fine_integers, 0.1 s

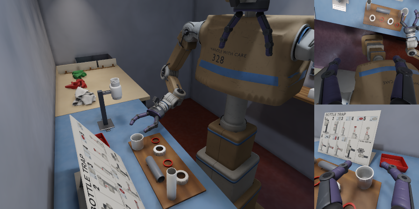R 436 -205 103, 97 17 -17, 18 -98 0, 74, tips 0 -45 146, 0 45 147. L 254 126 471, 0 0 -100, 0 -100 0, 126, tips 0 75 146, 0 -74 147. Base. Camera 814 434 592, -54 -71 -46, -79 62 -3
43648,-20478,10337,-23082,-2047,-19472,7372,0,-4548,14643,0,4485,14677,25388,12644,47068,-31414,3,40,12610,0,7455,14602,0,-7401,14657,0,0,0

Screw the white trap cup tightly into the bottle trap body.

43415,-20263,8285,-23135,-1941,-19498,7386,0,-4552,14646,0,4462,14658,25363,12659,47071,-31422,3,22,12610,0,7455,14602,0,-7401,14657,17,-8,4
